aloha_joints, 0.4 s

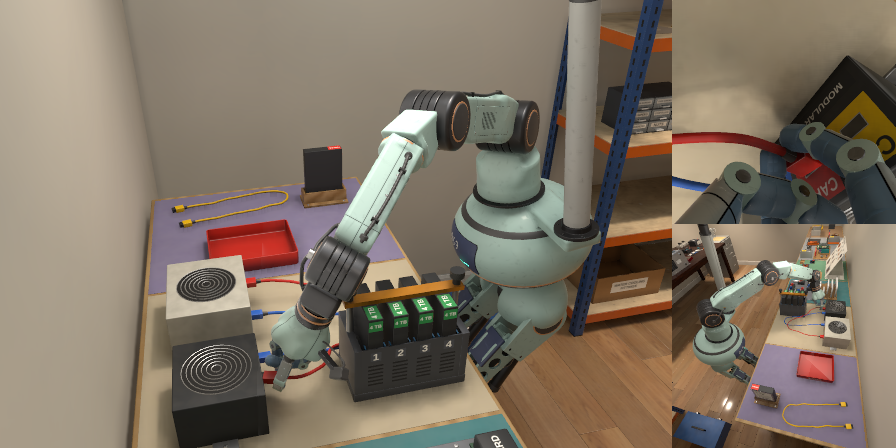R joints -44 59 52 -34 59 59, 551 427 52, 37 -18 -91, 93 5 37, 16, tips 0 29 102, 12 -2 146, -4 -7 143. Torso joints 239. Base. Camera 602 1166 757, -17 -85 -49, -98 21 -2
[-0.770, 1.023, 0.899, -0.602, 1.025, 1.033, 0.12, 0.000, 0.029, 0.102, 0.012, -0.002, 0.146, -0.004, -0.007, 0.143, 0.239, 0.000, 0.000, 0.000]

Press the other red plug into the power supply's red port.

[-0.763, 1.026, 0.890, -0.602, 1.026, 1.031, 0.20, 0.000, 0.028, 0.103, -0.003, 0.014, 0.144, -0.025, 0.006, 0.153, 0.239, 0.000, 0.000, 0.000]
